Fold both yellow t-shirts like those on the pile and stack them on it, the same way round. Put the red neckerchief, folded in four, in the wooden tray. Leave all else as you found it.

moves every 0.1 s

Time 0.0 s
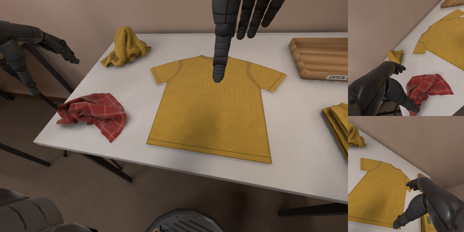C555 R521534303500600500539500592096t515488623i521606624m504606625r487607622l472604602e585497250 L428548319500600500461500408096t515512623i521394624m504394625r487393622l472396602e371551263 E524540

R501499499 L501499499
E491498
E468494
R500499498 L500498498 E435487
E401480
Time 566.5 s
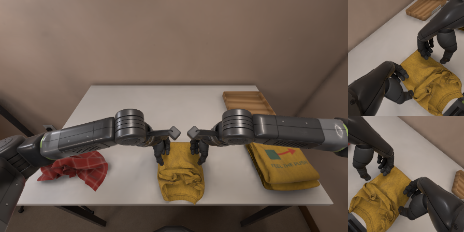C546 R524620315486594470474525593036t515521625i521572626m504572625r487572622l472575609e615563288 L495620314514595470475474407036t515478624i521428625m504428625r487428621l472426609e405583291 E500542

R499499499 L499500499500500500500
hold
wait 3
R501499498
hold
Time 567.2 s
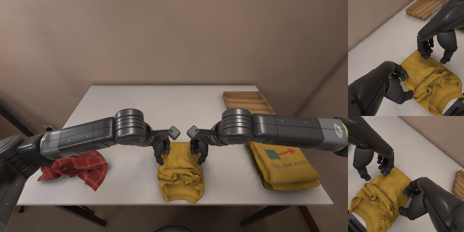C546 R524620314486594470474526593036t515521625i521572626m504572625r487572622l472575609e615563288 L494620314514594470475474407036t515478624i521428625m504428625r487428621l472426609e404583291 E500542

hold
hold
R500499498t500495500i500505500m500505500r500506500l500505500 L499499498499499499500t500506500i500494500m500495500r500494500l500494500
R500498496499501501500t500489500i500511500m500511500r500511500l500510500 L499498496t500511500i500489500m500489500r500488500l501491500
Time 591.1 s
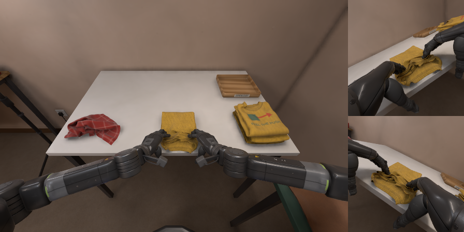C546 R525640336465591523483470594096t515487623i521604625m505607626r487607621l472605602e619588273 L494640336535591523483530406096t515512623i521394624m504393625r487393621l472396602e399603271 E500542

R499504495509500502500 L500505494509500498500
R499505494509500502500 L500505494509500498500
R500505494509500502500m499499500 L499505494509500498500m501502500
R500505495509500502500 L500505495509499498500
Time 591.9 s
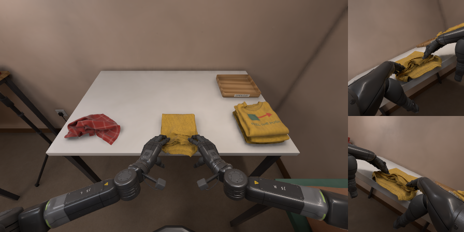C546 R525644332460579546485445582096t515487623i521604625m504606625r487607621l472605602e618599262 L494644332539580546486555417096t515512623i521394624m505393625r487393621l472396602e400613257 E500542

R500505495509500502500m500499500e497510490 L500505495510500498500
R500505495509500502500 L500505496509500499500m499502501
R499505495509500502500 L500505496509500499500
R499505496509500502500 L500505496509500498500
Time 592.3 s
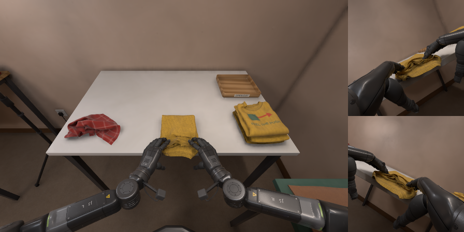C546 R524646331459572556487435574096t515487623i521604625m504606625r487607621l472605602e617603258 L494646331541572556487566426096t515512623i521394624m504393626r487393621l472396602e401617251 E500542

R499505495510500502500 L500505495509500498500
R500505495510500502500m501499500 L500505495509500498500m500502500
R499505495509500502500i500502499 L501505495510500498500
R499505496509500501500 L501505496509500498500
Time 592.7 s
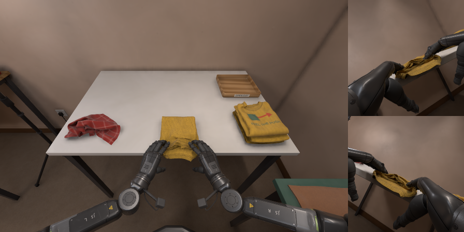C546 R524647330457563564488426566096t515487623i521604625m504606625r487607621l472605602e615607254 L494647330542564564488574434096t515512623i521394624m504394626r487393621l472396602e404620244 E500542

R499505496509500501500 L500505495509500498500m500502500
R500505495509500502500i500503499 L500505495509500499500
R499504494509500502500i500504499 L501505494509500499500
R499504494508500502500 L501504495509500498500
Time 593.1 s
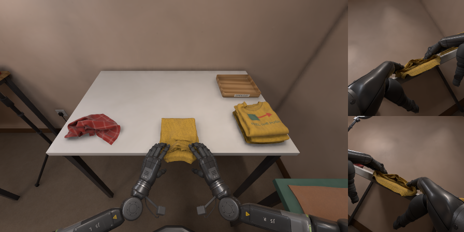C546 R524649328455552573490417554096t515487623i521606624m505606625r487607621l472605602e613610252 L495649327544553573490583445096t515512623i521394624m504393625r487393621l472396602e406622243 E500542

R499503495507500501500 L500503495508500498500
R499502496506500501500i500499500m499499500 L500502496506500499500
R499501497505500501500 L500501497504500499500
L500501498
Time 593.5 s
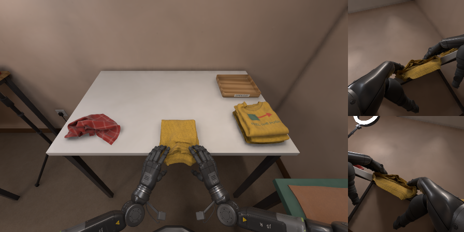C546 R524649326455546577492412547096t515487623i521607624m504606625r487607621l472605602e611612252 L495650326545546577492588453096t515512623i521394624m504394625r487393621l472396602e407622243 E500542

L500500499501500500500
R500500500
Rm500499501
L500500501
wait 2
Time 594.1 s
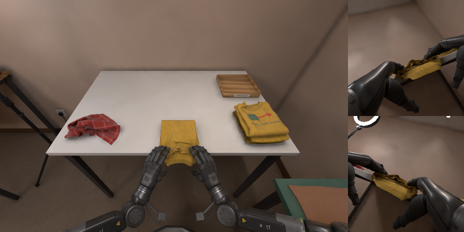C546 R524650326454544577492412546096t515487623i521606624m504606626r487607621l472605602e611613252 L495650326545544578492589454096t515512623i521394624m504394625r487393621l472396602e407623243 E500542

R500500501 L500501502
R500500502m501499500
hold
L499500501
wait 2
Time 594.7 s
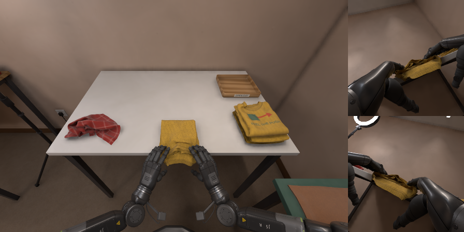C546 R524650326455544577492412546096t515487623i521606624m505606626r487607621l472605602e611613252 L495650326545544578492589454096t515512623i521394624m504394625r487393621l472396602e407623243 E500542

Lm500502501
Li500501500
hold
Rm499499499
hold
Rm499499500
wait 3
Lm500502500
Li500501500
Li500502500
Rm500499500 Li500503501
Li500504501
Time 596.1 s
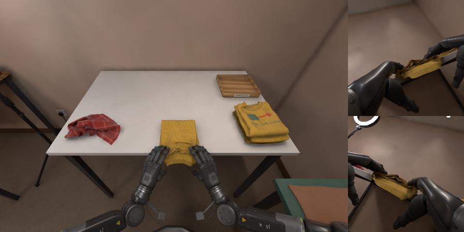C546 R524650326454544577492412546096t515487623i521606624m504606625r487607621l472605602e611613252 L495650326545544578492589454096t515512623i521396624m504394625r487393621l472396602e407623243 E500542

Li500506502
Li499507502
Rm501499501 Li499507502
Li499508502
Lm499502500
Li500508502
Li500508502m499501500
Rm499499500 Li500509502
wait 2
Lm500500501
Li499508502
hold
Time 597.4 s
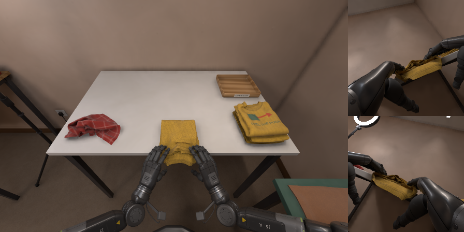C546 R524650326454544577492412546096t515487623i521606624m504606625r487607621l472605602e611613252 L495650326545544578492589455096t515512623i521400626m504394626r487393621l472396602e407623243 E500542

Lm501500500
Li499508501m500500499
Li499507501
Li499506501
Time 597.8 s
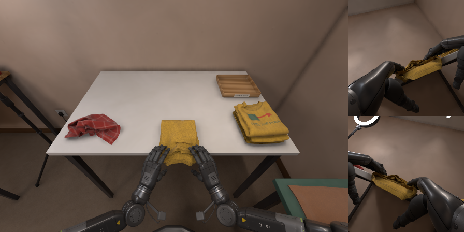C546 R524650326454544577492412546096t515487623i521606624m504606625r487607621l472605602e611613252 L495650326545544578492589455096t515512623i521400626m504394625r487393621l472396602e407623243 E500542

Rm500500499
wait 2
R499498500t500507502i500493502m500496501r500497500l500498501 L500500500t500493501i500507502m500503500r500503500l500501501
R499496499t500512502i500486502m500491501r500491500l500494503 L500498499t500488501i500501500m500509500r500509500l501505503
R500496500t500516501i500483501m500486500r500487500l500492505 L500497499t500484501i500499500m500513500r500513500l501509505
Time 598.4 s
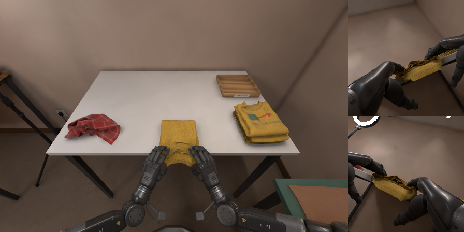C546 R524649326455544577492412546089t515496625i521598625m504601625r487601621l472601604e611612252 L495649326545544578492589454089t515503624i521400626m504398625r487399621l472398604e407622243 E500542

R500496500i500487500m500488500r500487500 L500497500t500487500m500513500r500513500
R499497501t500509499i500487500m500488500r500487500l500495503 L500497501t500487500m500513501r500513500l500508504
R499498501t500510500i500501501m500487501r500487500l500492503 L500498501t500486500i500499500m500513501r500513500l500510503
R499499501t500514500m500488500r500487500l500492503 L500498501t500485500i500497499m500508500r500513500l500511502
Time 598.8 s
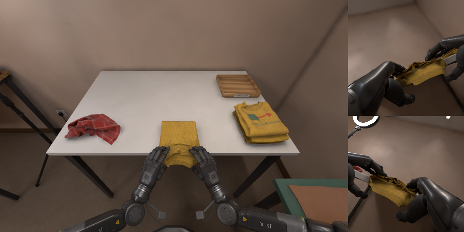C546 R523647326455544578492411545068t515508624i521590625m504591625r487589621l472594608e611612252 L495647326545544578492589455071t515489624i521399626m504407625r487409621l472408608e406622243 E500542

R500499501t500513500i500504500m500488500r500488500l500489502 L500499501t500488499i500504501m500503500r500499500l500498499
R500499501t500510500m500501500r501500500l500491500 L501499501t500499500i500499500m500499500r500500501l500499500
R499500501t501504499i500495500m500497499r500499500l500501499 L501498501t500499500i500504500m500499500l500507500
R499499501t502519495i499485500m500492498r500497500l499503498 L501497502i500506499r500501500l500515501
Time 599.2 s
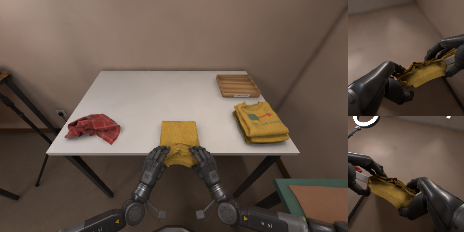C546 R523646326455544577492411546053t515521624i521591626m504588625r487586622l473583610e612612252 L495646326545544578492589454060t515480624i520403627m504408625r487410622l473416609e406622243 E500542

R499497502t503533489i499476499m500485498r500495500 L500496502t500499500r500499500l500512500
R500497502t503535487i499477498m500484498r500494500l500499500 L500496502t500499500r500499500l500504500
R500498501t503525489i500479496m500484497r500494500l500494500 L500496502i501506499l500503500
R500500501t501511496i500482496m500484498r500495499l500490500 L500497502i501510499
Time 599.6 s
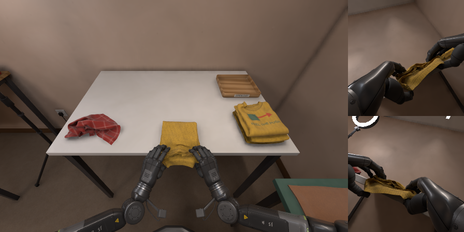C546 R523644327454544578492411545006t518554613i521575625m504575624r487579622l473581610e612611252 L495645327545544578492588454055t515479624i521411626m504408625r487409622l472425609e406622243 E500542

R500500501t500501502i500485497m500487499r500496499l500490500 L500496502t500499500i500511500
R500501500t499495504i500490498m500491499r500497500l500493500 L500496502i500511500
R500501500t498491505i500494499m501493499l500495500 L500496502t500501500i500509500r500499500l500497500
R499500501t498490505i500497500l500496500 L500497502t501485497i500508499m500506500r500502500l500491500
